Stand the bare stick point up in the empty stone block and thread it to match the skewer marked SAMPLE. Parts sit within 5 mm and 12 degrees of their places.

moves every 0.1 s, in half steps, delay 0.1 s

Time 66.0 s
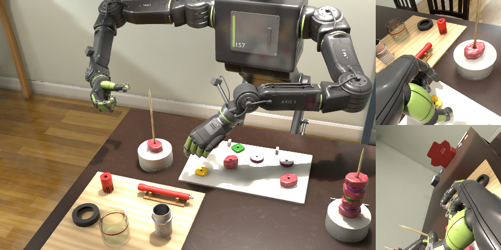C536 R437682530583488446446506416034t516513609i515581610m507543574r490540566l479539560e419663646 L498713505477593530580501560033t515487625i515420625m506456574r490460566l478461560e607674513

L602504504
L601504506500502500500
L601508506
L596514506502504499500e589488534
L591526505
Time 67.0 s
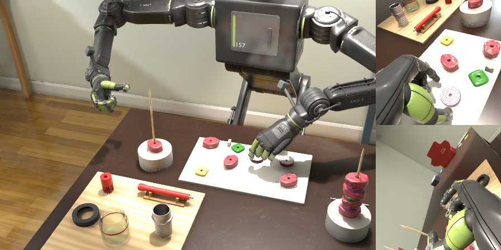C536 R437681530583488446446506416034t516513609i515581610m507543574r490540566l479539560e419663646 L540721508478593531582500558033t515487625i515420625m506456574r490460566l478461560e643674526

hold
hold
L498504501
L496506505
L496508508
L496508508
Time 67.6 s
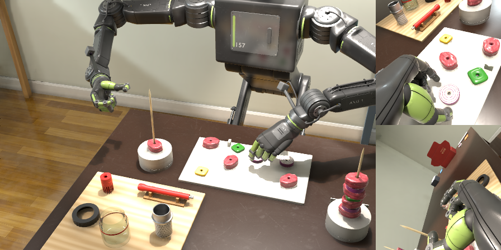C536 R437681530583488446446506416034t516513609i515581610m507543574r490540566l479539560e419663646 L539722509479593531582500558033t515487625i515420625m506456574r490460566l478461560e643674526

L495508506
L496508505
L496510505
L498510504
L498512504
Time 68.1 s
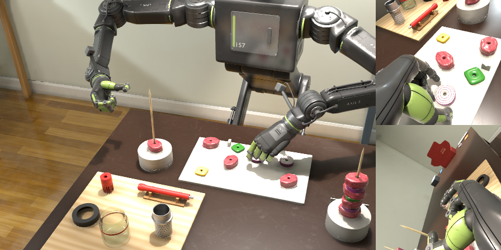C536 R437681530583488446446506416034t516513609i515581610m507543574r490540566l479539560e419663647 L538724510479593531582500558033t515487625i515420625m506456574r490460566l478461560e642676526

L500512503
L500512503
L501512502
L501512502
L500512500
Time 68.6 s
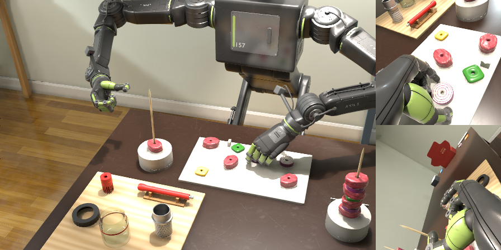C536 R437681530583488446446506416034t516513609i515581610m507543574r490540566l479539560e419663647 L537726510478593531582500558034t515487624i515420625m506456574r490460566l478461560e642677526

L501502502
hold
hold
L500502500
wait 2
Lt500494500i500506500
Lt500488500i500512500
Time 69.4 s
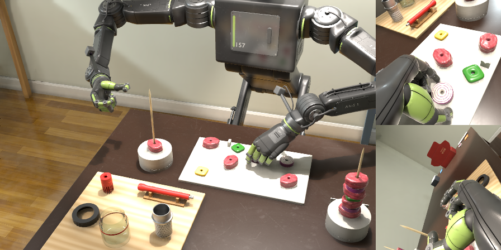C536 R437681530583488446446506416034t516513609i515581610m507543574r490540566l479539560e419663646 L537726510479593531582500558034t515487625i515420625m506456574r490460566l478461560e642677526

Lt500488500i500512500
Lt499498500i500502500
Lt500495498i501506498m500500499r500500499l501500499
Lt500492498i501509498m500500497r500500497l501500497
L500498500t500495499i501505499
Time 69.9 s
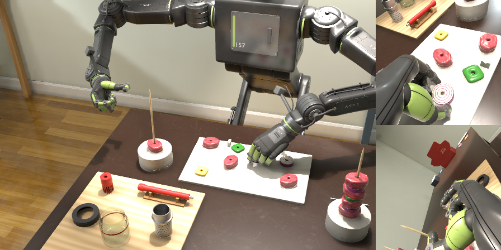C536 R437681530583488446446506416034t516513609i515581610m507543574r490540566l479539560e419663646 L537726510479593531582500558023t515480624i515428625m506456573r490460565l479461558e642677526

L500476500t500493499i500506499m500500497r500500497l501500497
L500450500498498501500m500500497r500500497
L486426498m500500497l500500498
L470414497m500500497r500499497l500500498
L446416495
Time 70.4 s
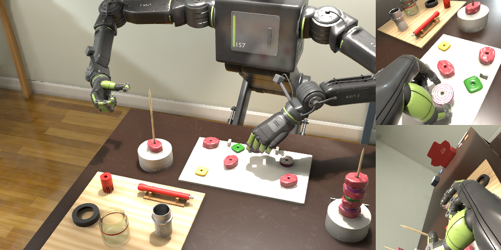C536 R437681530583488446446506416034t516513609i515581610m507543574r490540566l479539560e419663646 L535714510478593530581501559023t515480624i515428625m507456568r490460561l479461555e641674525

L430428492m500500498l500499499
L419436490502498499500e418470459
L416438490500498500500r499499499l500499499
L417438491
L417438491498498501500
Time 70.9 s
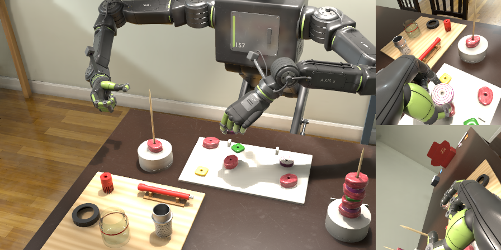C536 R437682530583488446446506416034t516513609i515581610m507543574r490540566l479539560e419664647 L513693507478593530581500559023t515480624i515428625m507456566r490458558l478459553e617665513

L417438491
L417438491
L419440490500498500500
L419440490t500493499i501507499
L418438493498498501500t500491499i501508499m500499499r500499499l500499499e414450511
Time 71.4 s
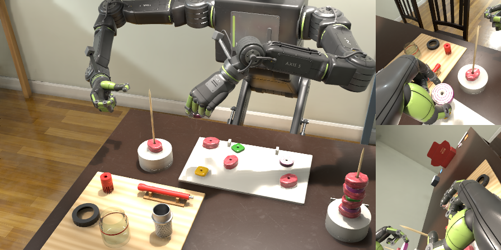C536 R437682530583488446446506416034t516513609i515581610m507543574r490540566l479539560e419664647 L492677505478593531580500560023t515480624i515428625m507456566r490458558l478459553e597657511

L418438496t500490498i501510498m500499498r500499498
L418442503498498501500t501488498i502511498m500499498l500499499
L422454512t500487498i502513498
L439468522498498501500t500486497i502514497m500500499l500500499
L461484524t501486497
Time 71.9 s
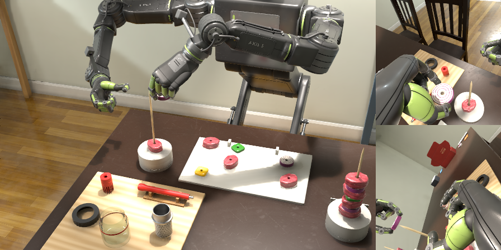C536 R437682530583488446446506416034t516513609i515581610m507543574r490540566l479539560e419663646 L468662506478593530580499561022t515479624i515429625m507455563r490457556l478458551e569644518

L483496515t501489498i502511498r500499499
Lt500493499i501507499
Lt500495499i501505499r500500501
Lm500500501l501500501
L501500504
L493500520m500500502
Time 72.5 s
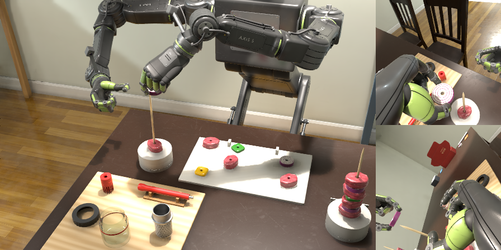C536 R437682530583488446446506416034t516513609i515581610m507543574r490540566l479539560e419663646 L466661508477593530579500561023t515480624i515428625m507455564r490457557l478458551e567644519

L484502536
L482504540
L486508532
L493514520
L499520508
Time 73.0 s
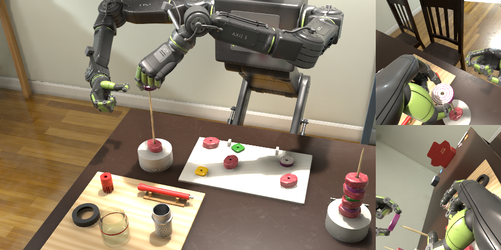C536 R437682530583488446446506416034t516513609i515581610m507543574r490540566l479539560e419663646 L461662516477593529579500561023t515480624i515428625m507455565r490457557l478458552e564644520

L501524502
L503530500e505506496
L503542500
L502556499
L500572497
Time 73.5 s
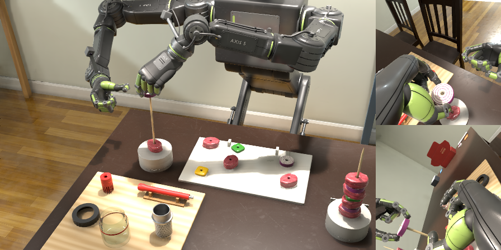C536 R437682530583488446446506416034t516513609i515581610m507543574r490540566l479539560e419663647 L461671517477593529579500561023t515480624i515428625m507455565r490457557l478458552e566648519

L502582496
L500586497
L500584497
L500586497e503538498
L500584497
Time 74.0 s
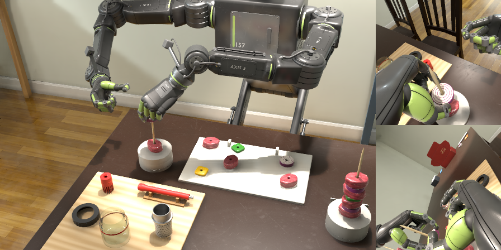C536 R437682530583488446446506416034t516513609i515581610m507543574r490540566l479539560e419663647 L460693515477593530579500561023t515480624i515428625m507455565r490457557l478458552e567661517

L502576499t501494499r500501501l501501501
L502564499
L502546499
L502530499
L503514500
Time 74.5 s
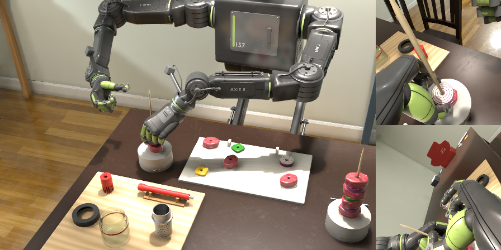C536 R437682530583488446446506416034t516513609i515581610m507543574r490540566l479539560e419663646 L460710515477593529579500561023t516480624i515428625m507455565r490458558l479459553e567669518

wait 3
Lt500497500i500503500
Lt499500500i500501500
Lt500502500i500498500
Lt500504500i500496500
Lt500506500i500493500m500501502r500500502l500500502
Li500494500m500501505r500502503l500501504
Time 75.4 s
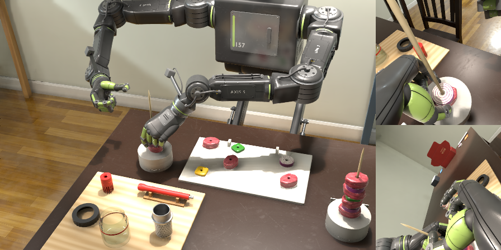C536 R437682530583488446446506416034t516513609i515581610m507543574r490540566l479539560e419663646 L460711515477593529579500561028t515483624i515425625m507455565r490458558l479459553e567669518

Lm500501507r500503504
Lt500501500r500502503l500501504
L510498490m500500504r500500502
L523494471501498502500r500500502
L544490458501492502500t500499500i500501500r500500502l501500501
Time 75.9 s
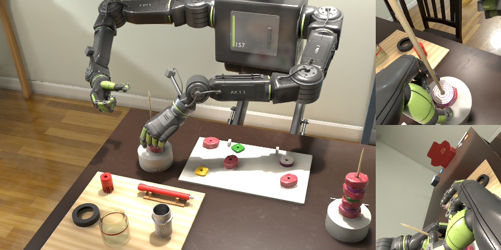C536 R437682530583488446446506416034t516513609i515581610m507543574r490540566l479539560e419663646 L461710513477593529579500561034t515487624i515420625m507456573r490461563l478461558e569669517

L560488461500486500500e556488479
L569490479500478500500r500499501e563484478
L570500508500470500500r500499501
L567506530500466500500
L566508539502464499500
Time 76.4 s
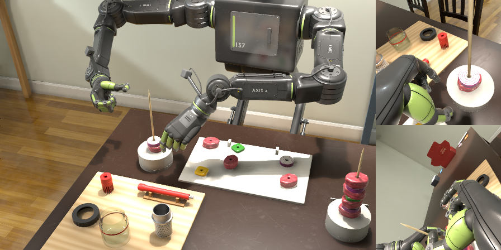C536 R437681530583488446446506416034t516513609i515581610m507543574r490540566l479539560e419663647 L478708508471593524565501576033t515486624i515421625m507456574r490460566l479461559e586667512

L566510543502462499500
L566510543502462499500
L566512543502464499500e522506499
L563512543500464500500e514506499
L561518542500466500500e506508501
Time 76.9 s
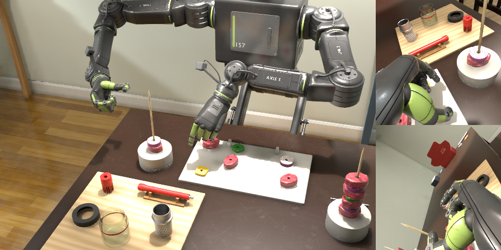C536 R437681530583488446446506416034t516513609i515581610m507543574r490540566l479539560e419663646 L495711519464592514535500594033t515486624i515421625m507456574r490460566l479461559e594670512

L561528540500472497500e507518502
L553534535500482497500e510524503
L540536528e514520502
L526528518
L513514508
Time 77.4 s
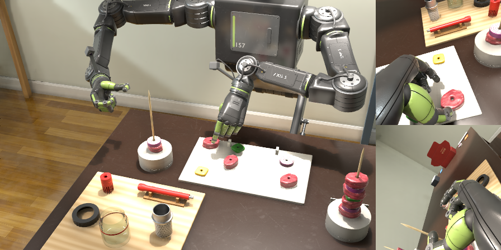C536 R437682530583488446446506416034t516513609i515581610m507543574r490540566l479539560e419664646 L508718528463593507518500598033t515486624i515421625m507456574r490460566l479461559e597675512

hold
hold
hold
L488510504
L476518505
L476522505
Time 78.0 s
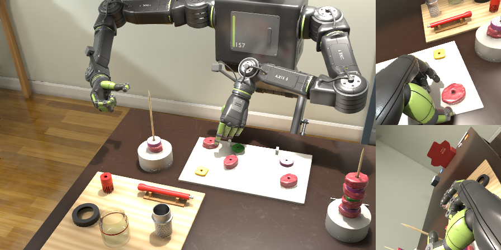C536 R437681530583488446446506416034t516513609i515581610m507543574r490540566l479539560e419663647 L508719529463593507519500598033t515486624i515421625m507456574r490460566l479461559e596675512

L484524505
L492524503
L498524501
L500514500
hold
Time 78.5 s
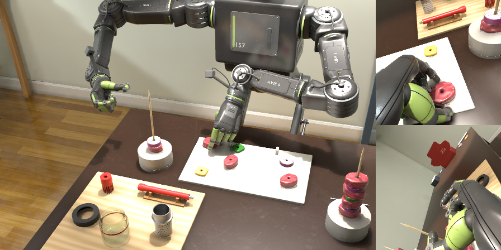C536 R437682530583488446446506416034t516513609i515581610m507543574r490540566l479539560e419663647 L503726530463593507518500598033t515486624i515421625m507456574r490460566l479461559e592680514

hold
Lt500488500i500512500
hold
Lt500489500i500508500
Lt500500499i500503499
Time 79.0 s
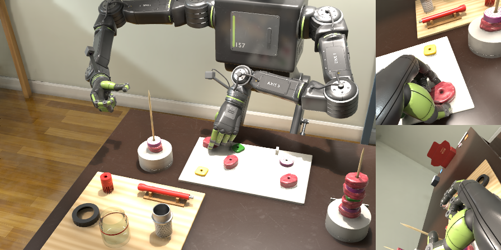C536 R437681530583488446446506416034t516513609i515581610m507543574r490540566l479539560e419663647 L503726530463593507519500598021t515478625i515428626m507456574r490460566l479461559e592680514

Lt500495499i501509498m500500499r500500499l500500499
Lt501489497i502514496m500500497r500500497l500500497
L502490499t501486497i502514497
L502468499500504500500t501485497i502514497m500500497r500500497l501500497
L498442497500510500500m500500497r500500497e507460490
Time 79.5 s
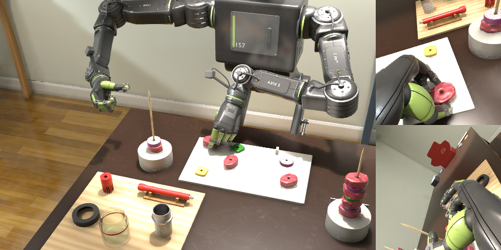C536 R437682530583488446446506416034t516513609i515581610m507543574r490540566l479539560e419664647 L503722530463593507520500598020t515478624i516431625m507456571r490460563l479461556e592678513

L490424490500514500500m500500497l501499498e505444489
L480414480500518500500m500500497r500500497l500500498e507440490
L468416469500524500500e507444492
L460422462500528500500m500500497r500499497l500500498e502450496
L455424459500528500500e493454498
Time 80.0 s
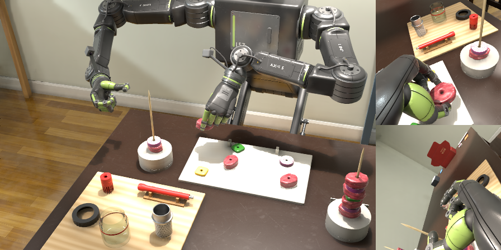C536 R437681530583488446446506416034t516513609i515581610m507543574r490540566l479539560e419663646 L496700523466593514538500592020t515478624i516431625m507456566r490460558l479460553e594664511

L451426457501528502500m500500497l500499499e488458501
L451428457501528502500m500499498r499499499l500499499e480464503
L451424457498530501500
L454428457498530501500
L452426458498528501500m500499499r500499499l500499499
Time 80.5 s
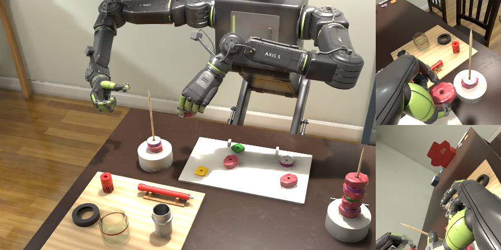C536 R437682530583488446446506416034t516513609i515581610m507543574r490540566l479539560e419663647 L483680512471593524562499579020t515478624i516431625m507455563r490459557l478459552e587654512

L451426457498528501500
L450430465498528501500
L449438478498526501500
L455454496500518500500
L464474512500508500500
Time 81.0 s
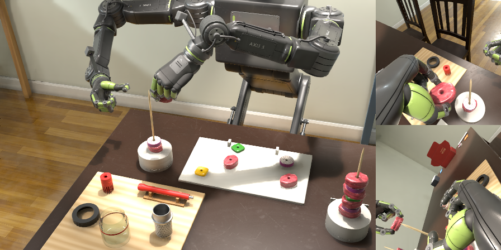C536 R437682530583488446446506416034t516513609i515581610m507543574r490540566l479539560e419663646 L469662505478593530579499562020t515478624i516431625m507454562r490458556l478458551e570646517

L477488517
hold
L501502502
hold
hold
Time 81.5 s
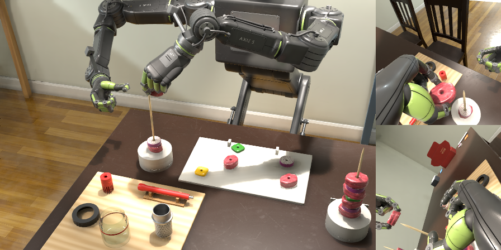C536 R437682530583488446446506416034t516513609i515581610m507543574r490540566l479539560e419663646 L466661507477593530579499561020t515478624i516431625m507454562r490458556l478458551e567645519

L490500517
L481500531
L477502539
L480506534
L489512523
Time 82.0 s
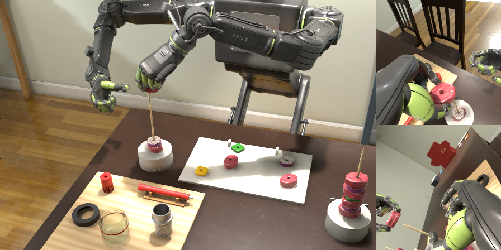C536 R437682530583488446446506416034t516513609i515581610m507543574r490540566l479539560e419663646 L462661513478593530579499561020t515478624i516431625m507454562r490458556l478458551e564645520

L497520510e502502499
L501524504
L501524502
L502534499
L502548499
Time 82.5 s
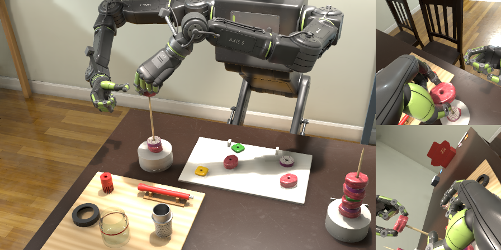C536 R437682530583488446446506416034t516513609i515581610m507543574r490540566l479539560e419663646 L460668515478593530579499561020t515478624i516431625m507454562r490458556l478458551e563647520

L503564500
L503576500
L502582499
L502584499e508544494
L502584499e512540496
